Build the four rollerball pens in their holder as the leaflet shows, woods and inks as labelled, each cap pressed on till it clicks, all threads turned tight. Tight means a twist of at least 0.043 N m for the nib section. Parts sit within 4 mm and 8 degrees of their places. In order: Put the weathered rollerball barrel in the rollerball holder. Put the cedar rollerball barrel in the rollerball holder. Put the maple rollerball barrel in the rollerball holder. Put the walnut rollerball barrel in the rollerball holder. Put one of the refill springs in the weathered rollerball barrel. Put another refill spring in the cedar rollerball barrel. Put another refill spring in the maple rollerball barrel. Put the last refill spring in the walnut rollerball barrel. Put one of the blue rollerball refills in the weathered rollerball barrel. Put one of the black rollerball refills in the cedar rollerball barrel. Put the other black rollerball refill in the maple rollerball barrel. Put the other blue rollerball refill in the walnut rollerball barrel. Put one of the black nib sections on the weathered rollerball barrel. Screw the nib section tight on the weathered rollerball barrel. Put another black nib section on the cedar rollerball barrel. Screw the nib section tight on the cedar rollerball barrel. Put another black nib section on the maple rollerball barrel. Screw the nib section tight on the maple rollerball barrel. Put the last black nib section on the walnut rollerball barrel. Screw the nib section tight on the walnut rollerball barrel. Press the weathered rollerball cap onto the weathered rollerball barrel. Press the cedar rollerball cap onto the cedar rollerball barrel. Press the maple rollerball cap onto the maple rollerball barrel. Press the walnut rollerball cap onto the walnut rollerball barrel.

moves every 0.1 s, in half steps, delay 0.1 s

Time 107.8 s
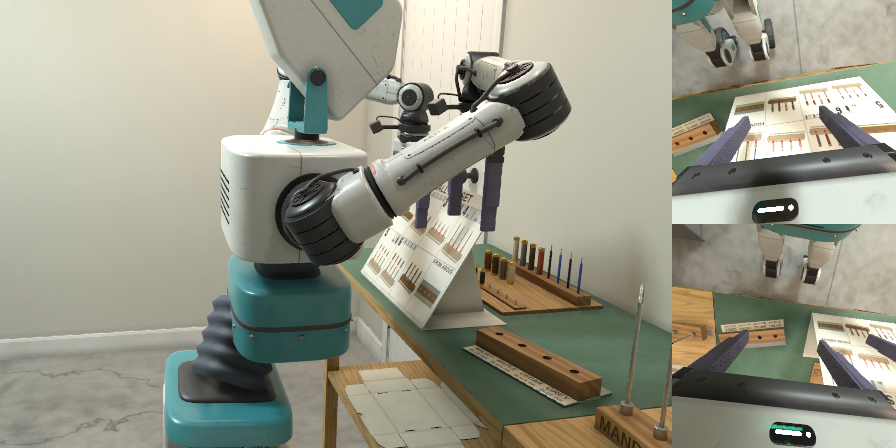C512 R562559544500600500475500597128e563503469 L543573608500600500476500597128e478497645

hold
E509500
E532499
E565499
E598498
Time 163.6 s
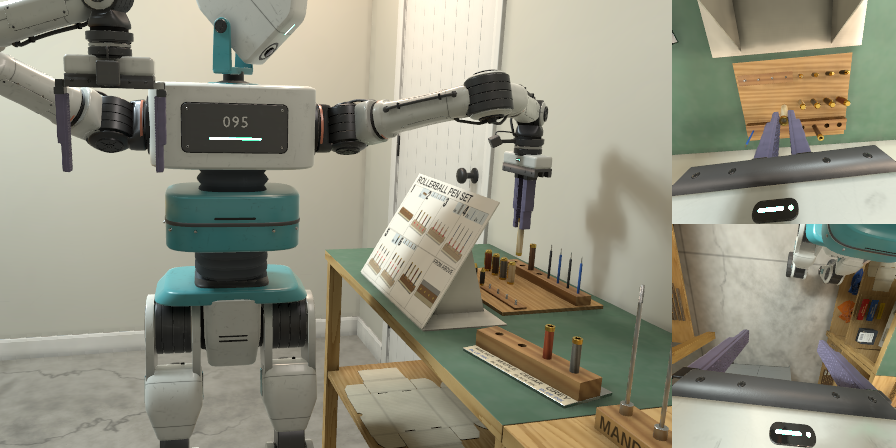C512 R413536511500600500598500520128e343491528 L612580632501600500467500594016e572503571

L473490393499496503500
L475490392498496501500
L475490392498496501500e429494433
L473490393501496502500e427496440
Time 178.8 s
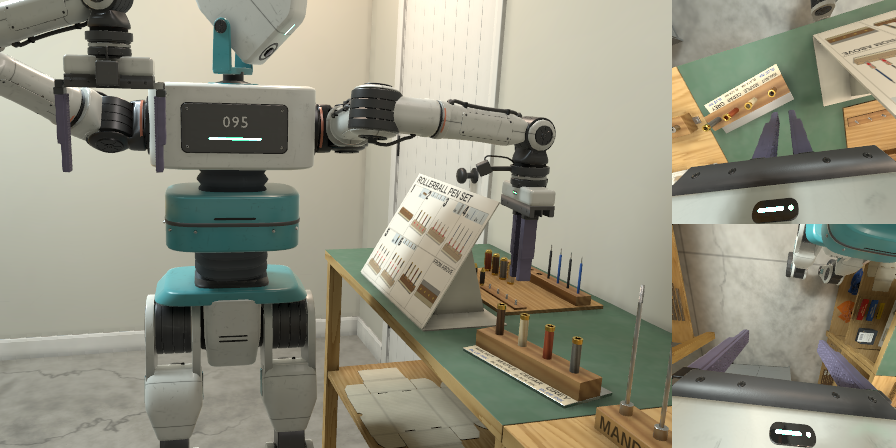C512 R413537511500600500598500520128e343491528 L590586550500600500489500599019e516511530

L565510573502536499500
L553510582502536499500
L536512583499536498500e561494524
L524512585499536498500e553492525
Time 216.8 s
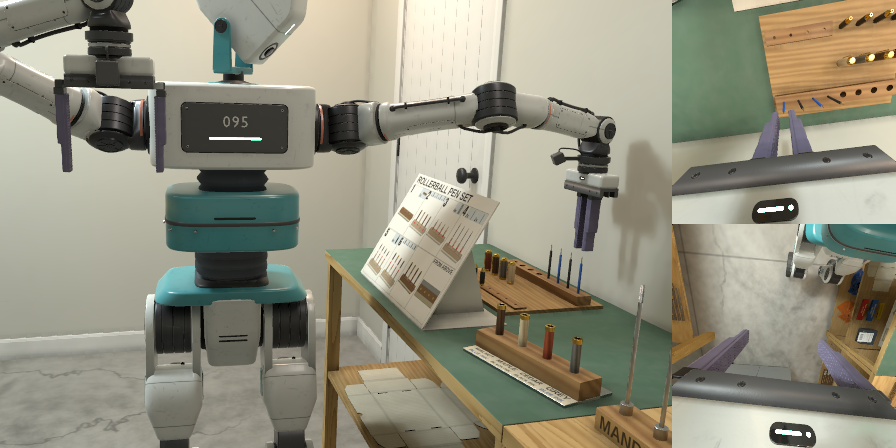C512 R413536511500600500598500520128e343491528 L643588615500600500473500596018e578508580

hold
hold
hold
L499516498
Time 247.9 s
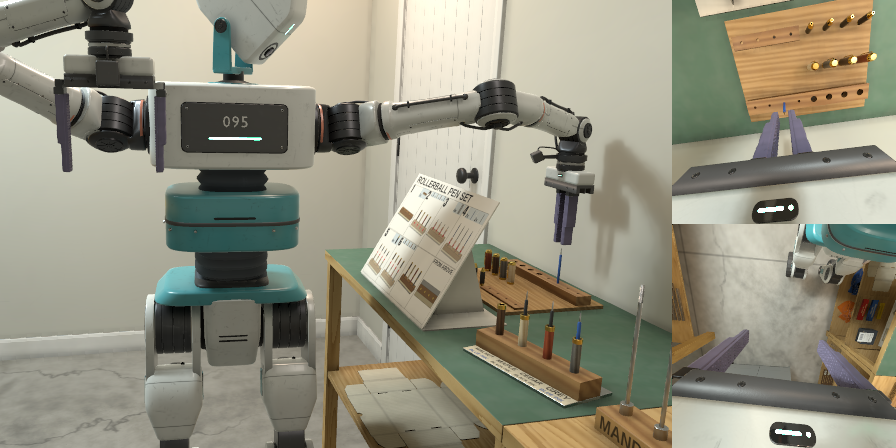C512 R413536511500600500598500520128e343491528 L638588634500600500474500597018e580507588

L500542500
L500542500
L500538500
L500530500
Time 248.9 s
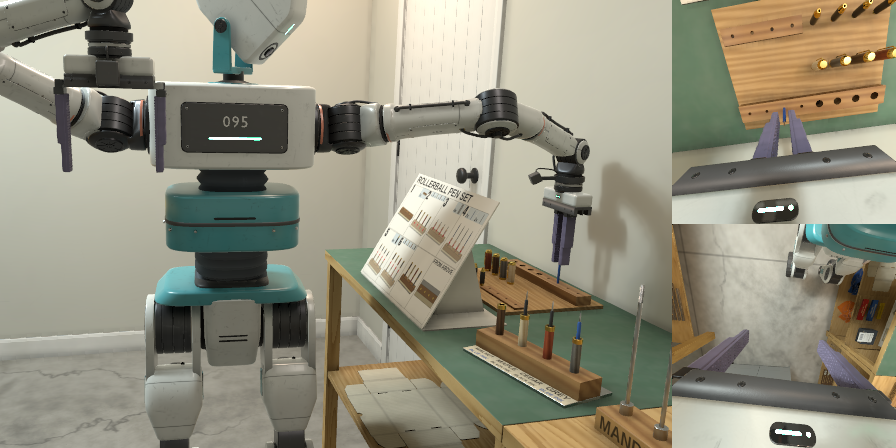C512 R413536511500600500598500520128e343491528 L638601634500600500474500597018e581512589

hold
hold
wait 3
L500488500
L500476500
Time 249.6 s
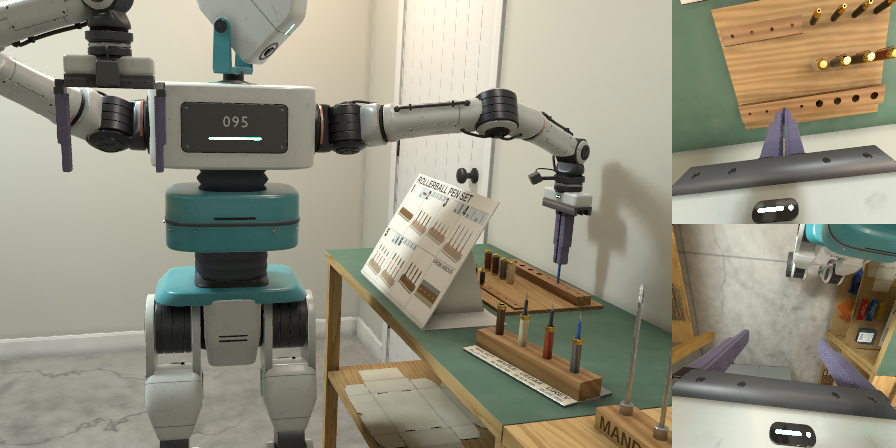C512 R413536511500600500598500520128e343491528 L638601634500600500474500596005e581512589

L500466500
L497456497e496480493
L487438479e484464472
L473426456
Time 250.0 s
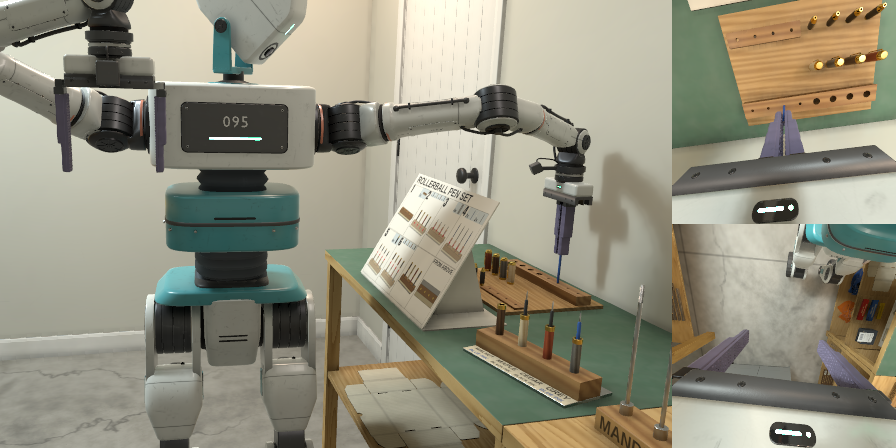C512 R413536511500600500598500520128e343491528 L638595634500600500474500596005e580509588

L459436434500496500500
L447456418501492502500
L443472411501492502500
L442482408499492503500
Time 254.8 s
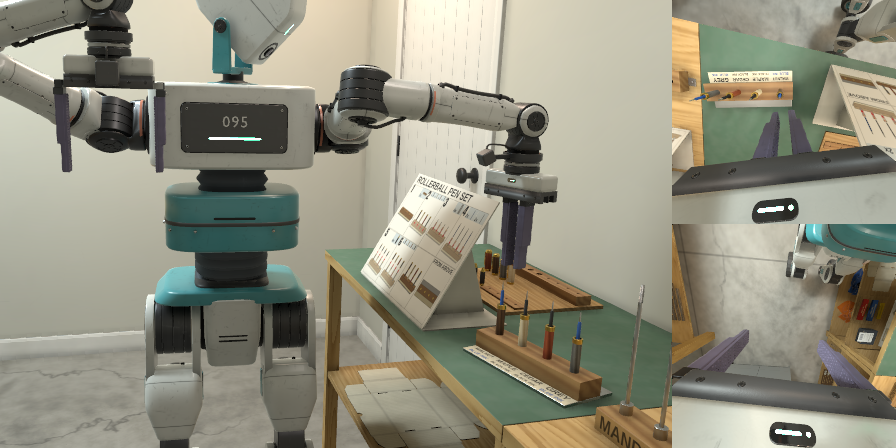C512 R413537511500600500598500520128e343491528 L587579549500600500441500581018e512504531

L570504576500474500500e589500519
L565508582500478500500e586502524
L557510589502478499500e581504528
L546510594501478497500
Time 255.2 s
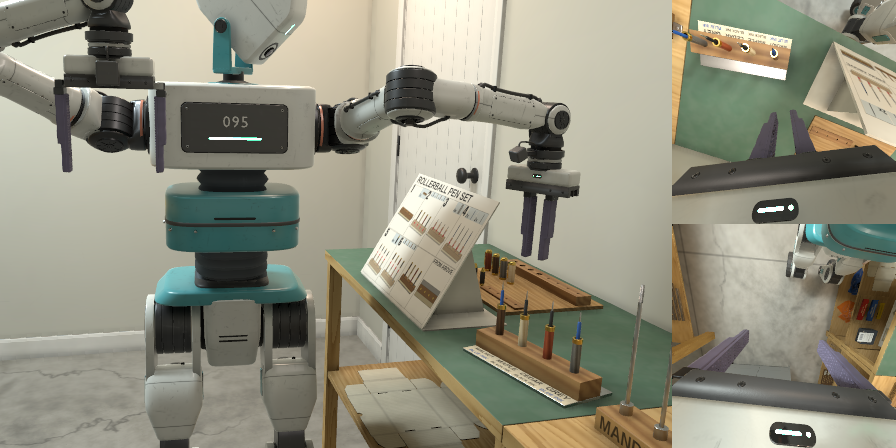C512 R413537511500600500598500520128e343491528 L601580567499600500426500568024e531503536

L531512599499478498500
L518512604499478498500
L503510604502476499500
L492508604502476499500e547498535
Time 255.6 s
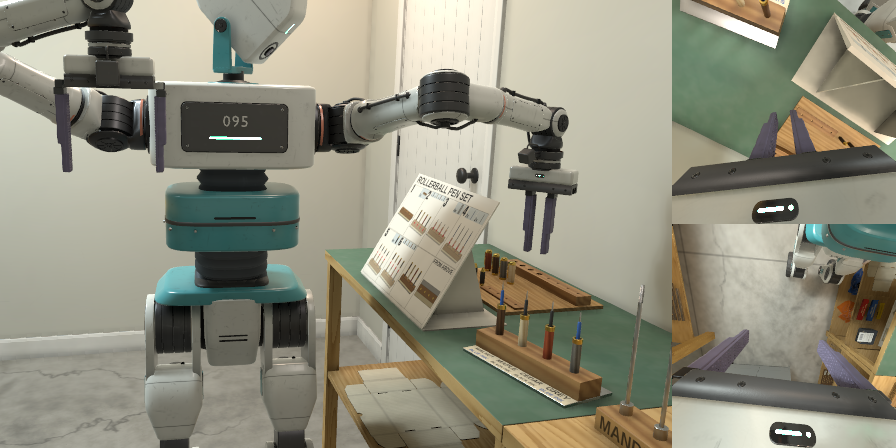C512 R413536511500600500598500520128e343491528 L607583589500600499416500554024e547504543

L482510603502478499500e544492538
L475510601500478500500e545498540
L473510602500478500500
L471510602502480499500
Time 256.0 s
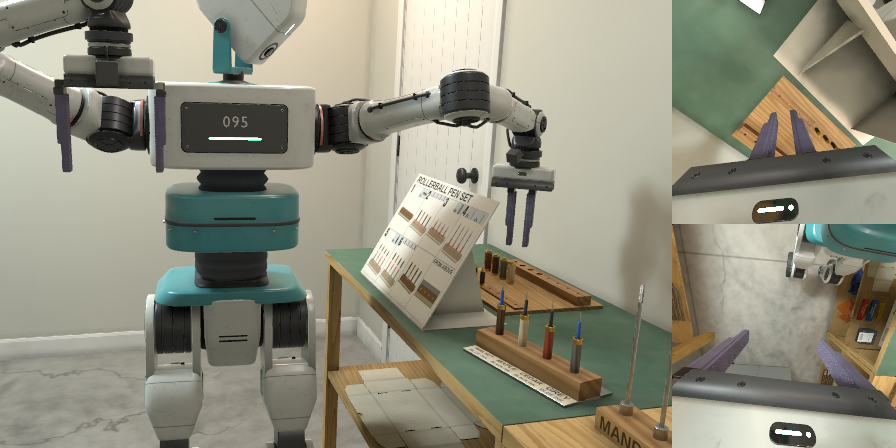C512 R413537511500600500598500520128e343491528 L604585609500600500408500540024e558503552

L470514599502476499500
L473520596500472500500
L475536589500480500500
L477550577502490499500
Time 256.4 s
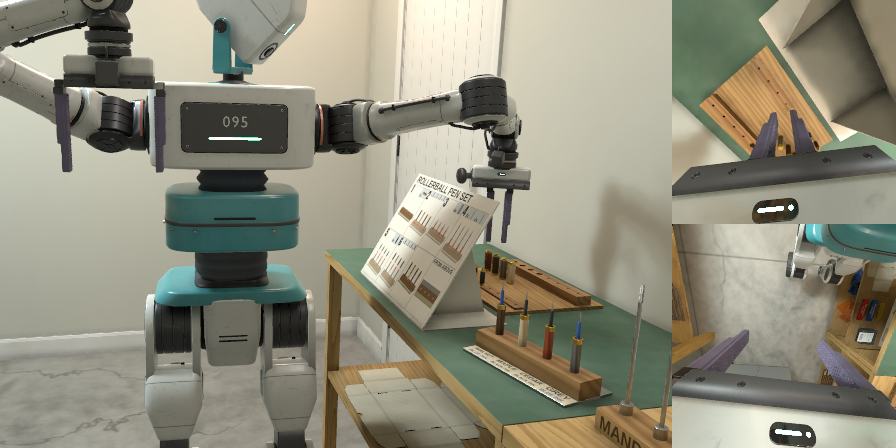C512 R413536511500600500598500520128e343491528 L597589634500600499402500521024e569505564

L487552549
L494548521
L498534507
L499518503
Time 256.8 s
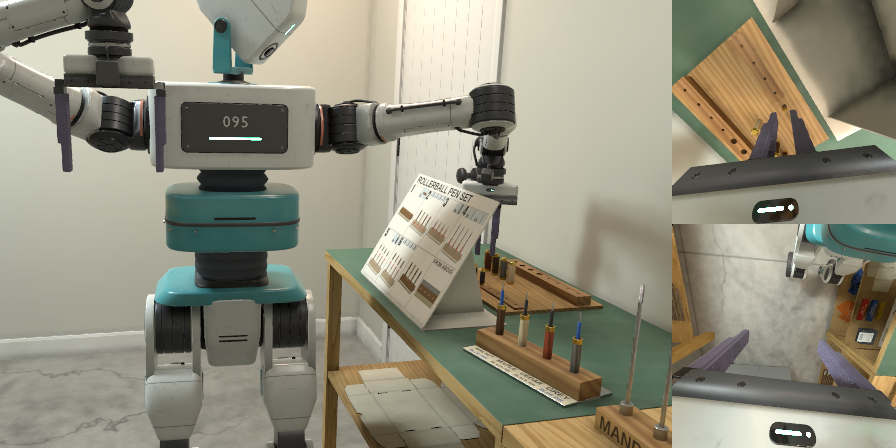C512 R413536511500600500598500520128e343491528 L594600642500600500402500518024e575509573

L500510500
hold
hold
hold
L499518498
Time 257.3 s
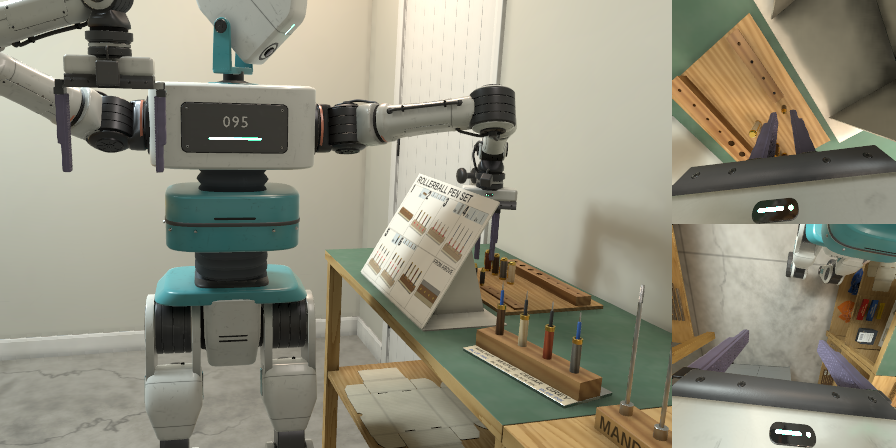C512 R413536511500600500598500520128e343491528 L594602643500600500402500518024e576510574

L501538497
L502546499
L500544500
L500538500
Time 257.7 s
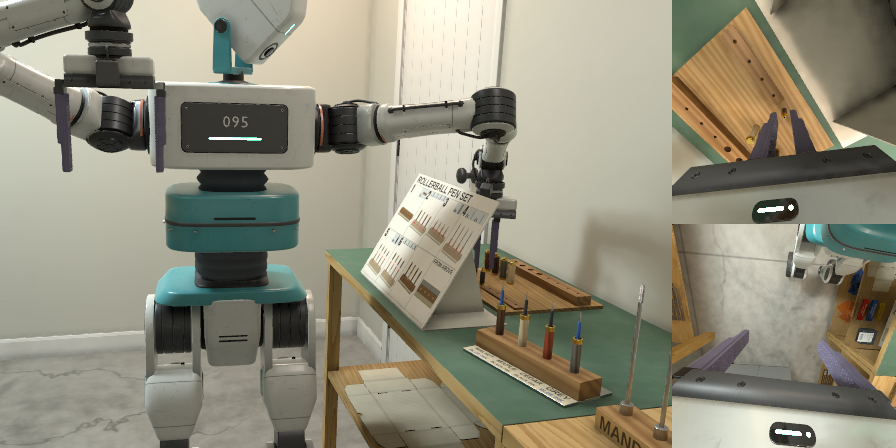C512 R413536511500600500598500520128e343491528 L594607642500600500402500518024e577511576

L500530500
L500516500
hold
L500500500
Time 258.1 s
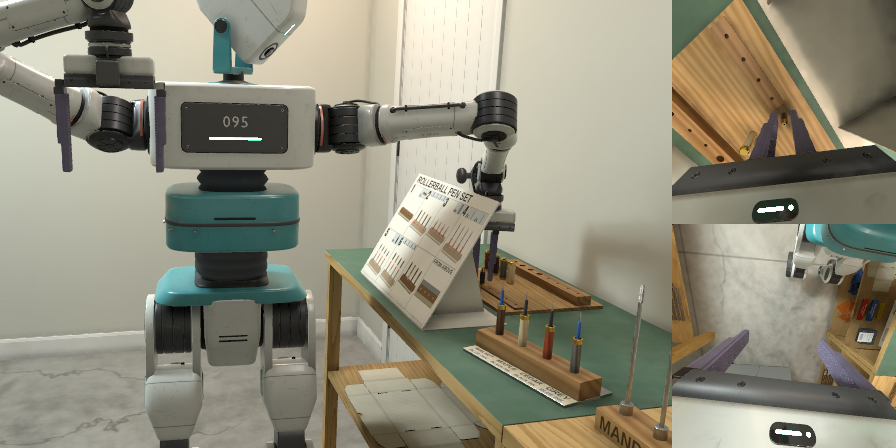C512 R413536511500600500598500520128e343491528 L594615642500600500402500518024e578513578

L500500500500500500476
hold
hold
hold
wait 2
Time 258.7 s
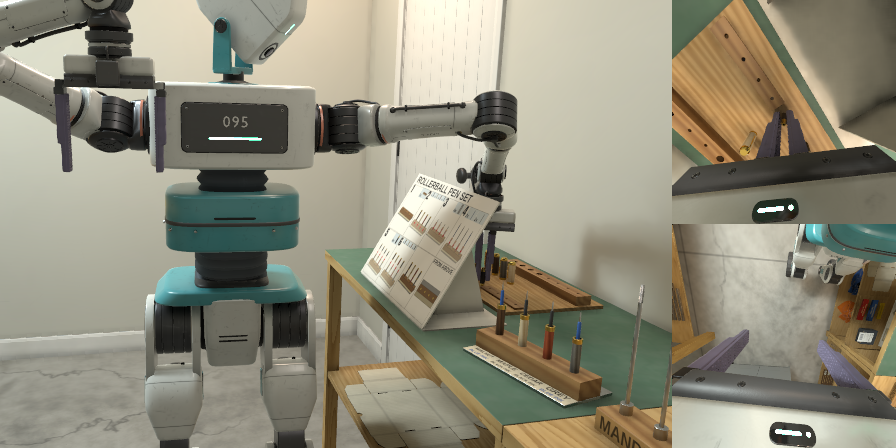C512 R413536511500600500598500520128e343491528 L594615642500600500402500518011e578513578

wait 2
L500486500500498500500
L500472500500496500500
L499462498500492500500
L501452496500490500500
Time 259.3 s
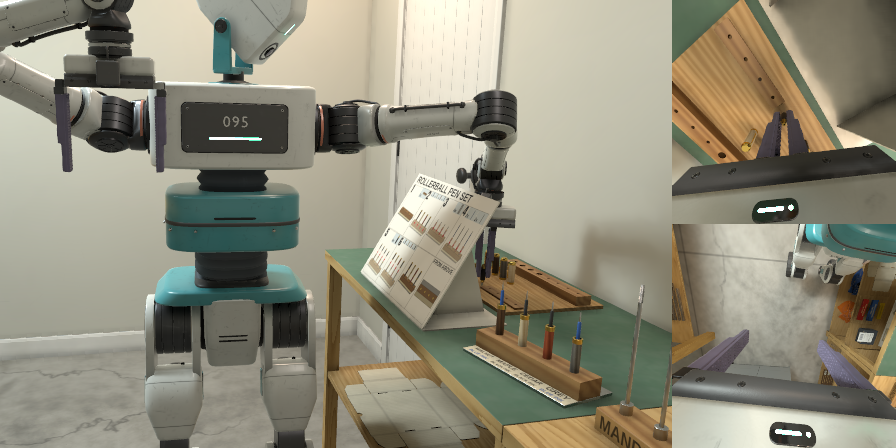C512 R413536511500600500598500520128e343491528 L594612642501600500401500517011e577512577

L510436480498488501500
L520426458499486503500e473474458
L527438436501482502500
L535456421500476500500
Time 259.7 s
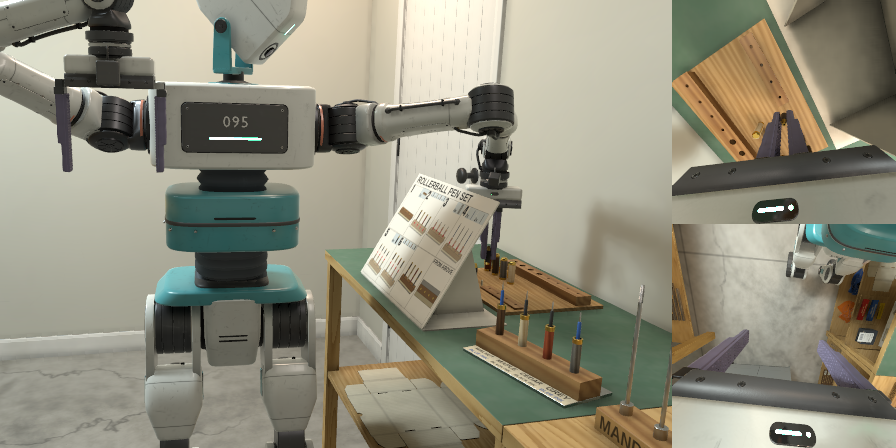C512 R413536511500600500598500520128e343491528 L596599638500600500400500507011e573508570

L540472413500476500500
L543480408500478500500
L542484406498478501500
L544484403497480499500
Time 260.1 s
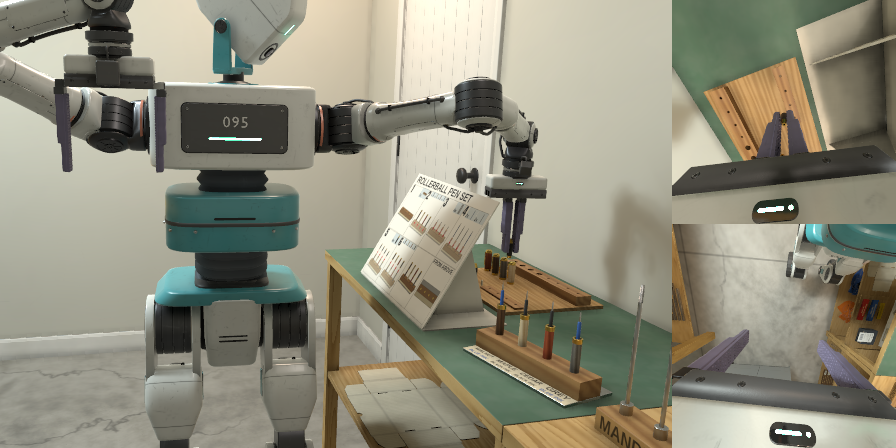C512 R413536511500600500598500520128e343491528 L603592622500600501400500492011e564507557

L542486404499482498500
L537486403500482500500e469500470
L532484401498480501500e470496474
L525484399497480499500e470502474
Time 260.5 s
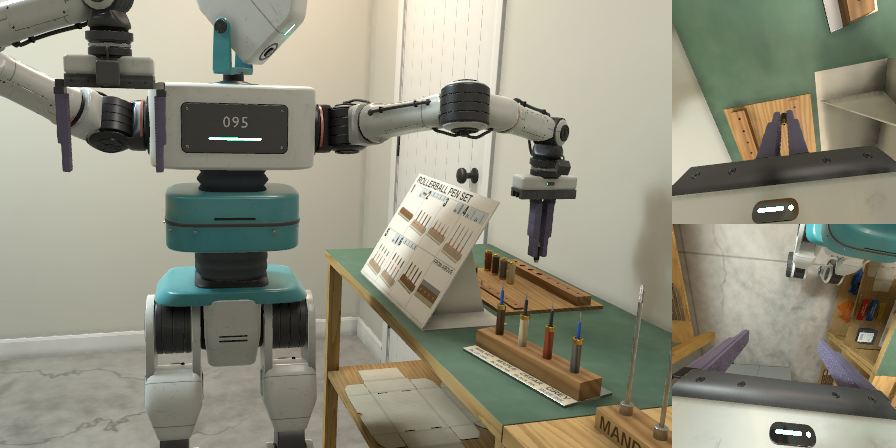C512 R413536511500600500598500520128e343491528 L614588598500600501403500475011e557508550

L516484398499480498500e468506473
L510484398499480498500e466500475
L501484396498480501500
L495484396498480501500
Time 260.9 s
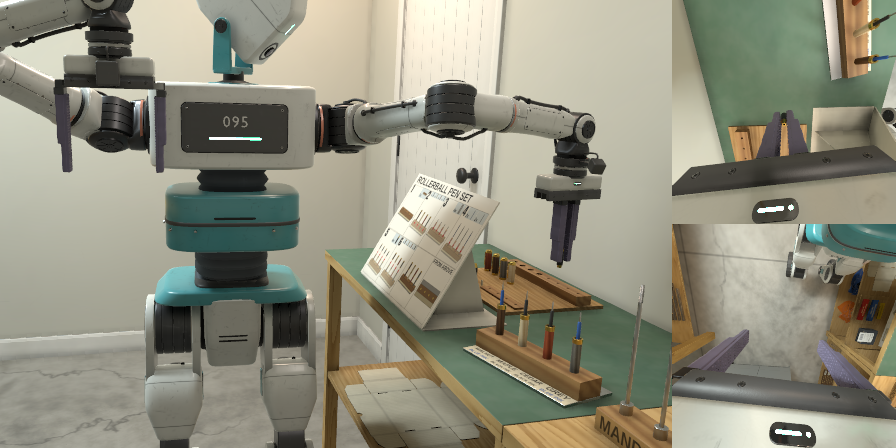C512 R413537511500600500598500520128e343491528 L618584575500600501408500461011e550508544

L487484397499480498500
L480484397499480498500
L475484399498480501500e462498481
L473486401498480501500e463492485
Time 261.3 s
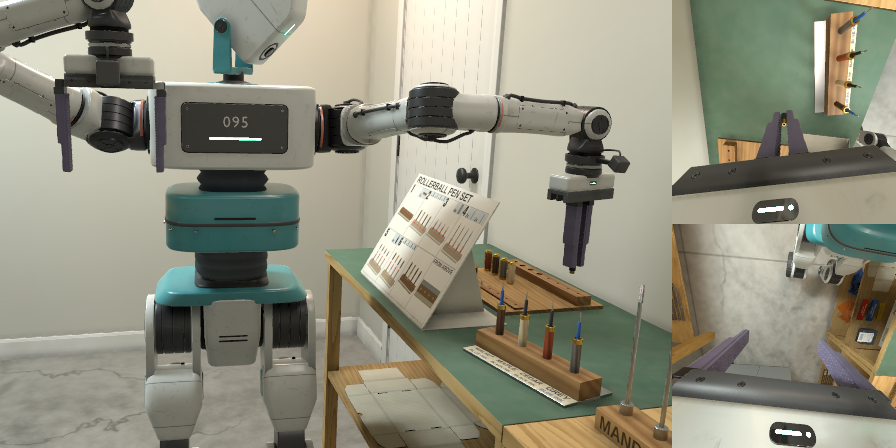C512 R413536511500600500598500520128e343491528 L616581555500600501414501449011e541510538

L471486400498482501500
L471484400500482500500
L473484399500480500500
L473486399498478501500
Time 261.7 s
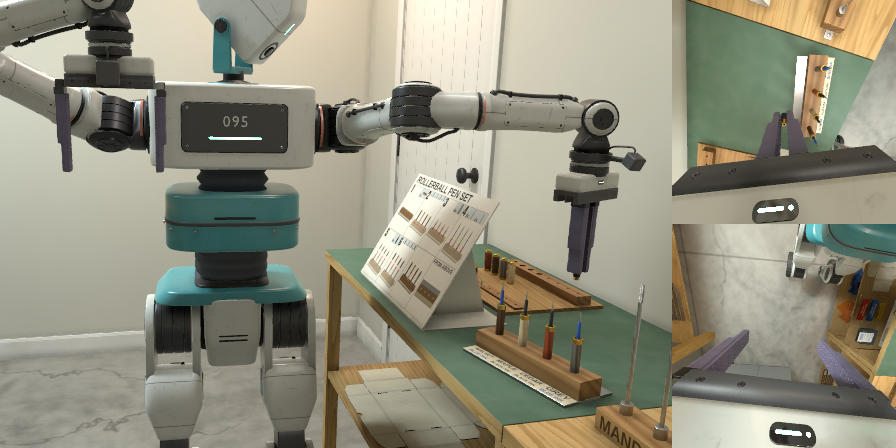C512 R413536511500600500598500520128e343491528 L609577530500600501424501435011e534510535

L471490402498478501500
L473496408498480501500e498502501
L480506429497486499500e502504499
L489514455e504510499
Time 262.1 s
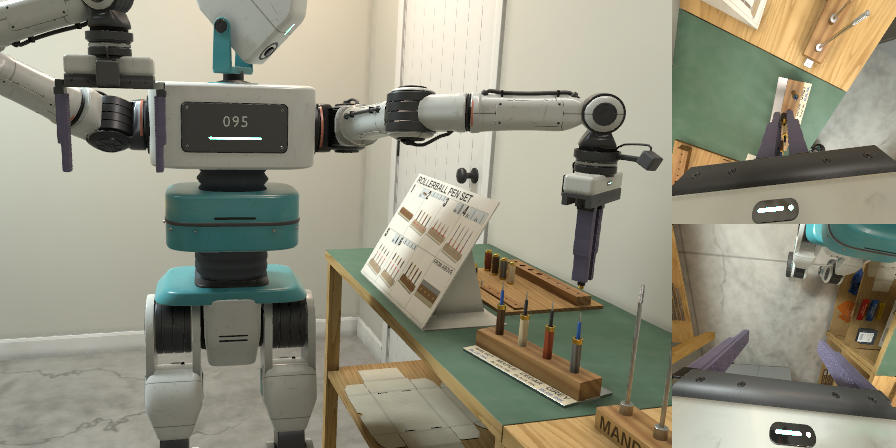C512 R413536511500600500598500520128e343491528 L603575511500600501434501425011e532511534

L495518478e502506499
L500516494e502504499
L500510500
hold
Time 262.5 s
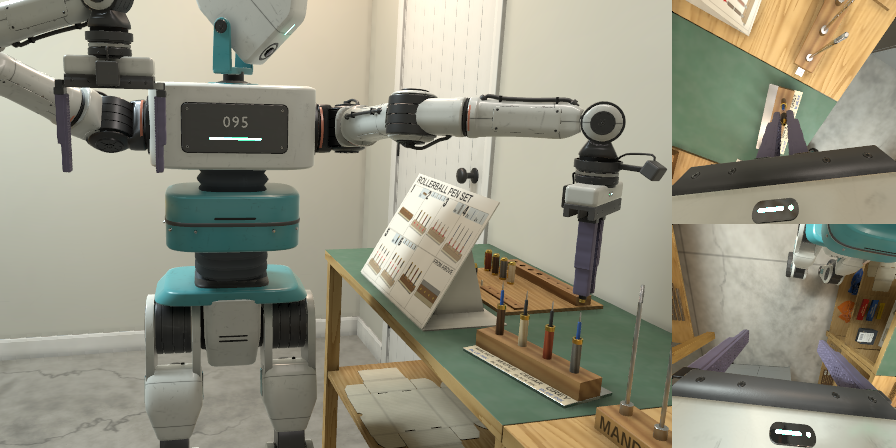C512 R413537511500600500598500520128e343491528 L601578502500600500437500422011e533512534

hold
hold
L501514502
L501528502
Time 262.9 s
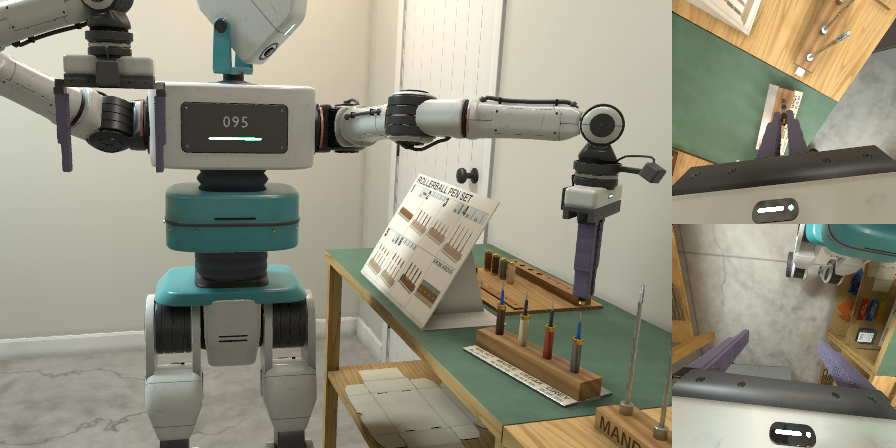C512 R413536511500600500598500520128e343491528 L601579502500600500437500422011e532513534

L501538502
L500540500
L500544500
L500544500
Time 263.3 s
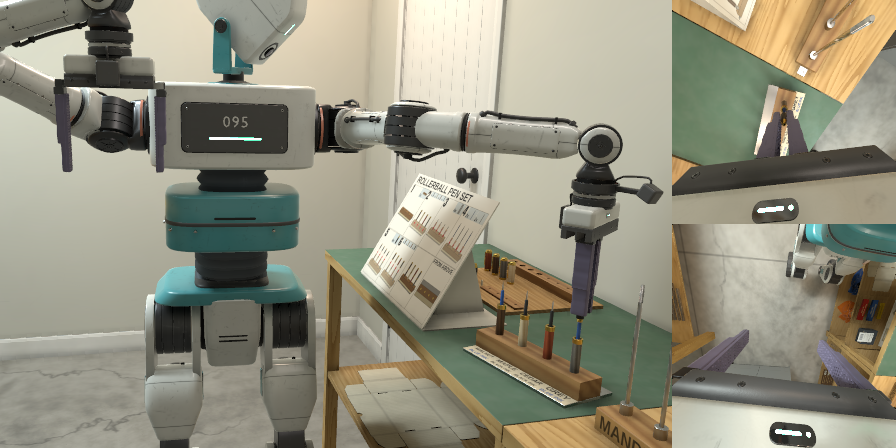C512 R413536511500600500598500520128e343491528 L601588502500600500437500422011e532517533

L500538500
L500526500
L500512500
L500506500
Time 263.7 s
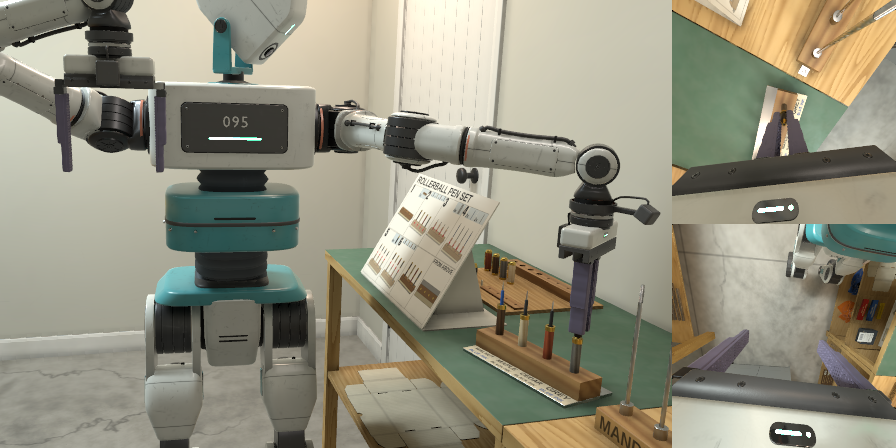C512 R413536511500600500598500520128e343491528 L601594502500600500437500422011e532521533

hold
hold
L500506500500546500500e502496499
L500506500500590500500
L500506500500604500500
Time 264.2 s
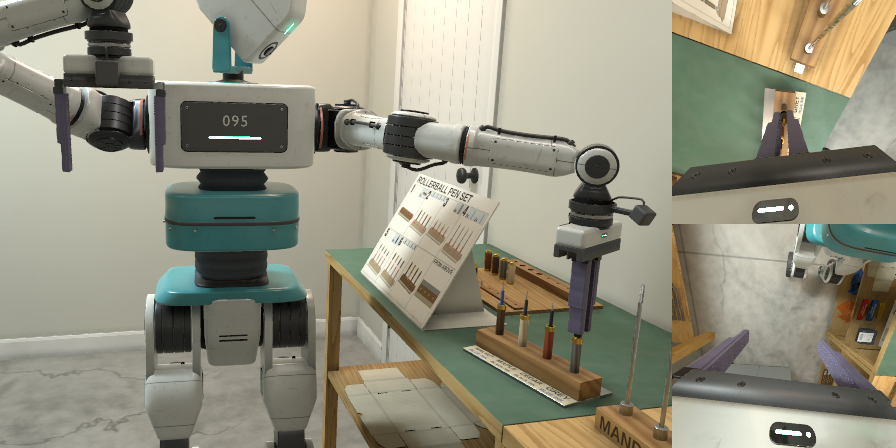C512 R413536511500600500598500520128e343491528 L601594502500600500420500439011e532521533

L500506500502606499500e506496500
L502506499502608499500
L503506501500608500500
L501506502500606500500
